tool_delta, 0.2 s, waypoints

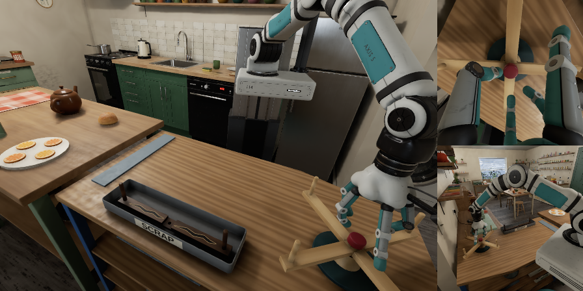R 344 374 302, 1 100 -5, -80 4 60, 52, tips 0 -35 146, 102 -33 139, 20 27 146, -17 27 146, -109 -35 133. Camera 510, 2 52 85, 100 -4 0

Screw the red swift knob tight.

R487515463510509500501t500501501i508498493m500501500r498500501l496499497
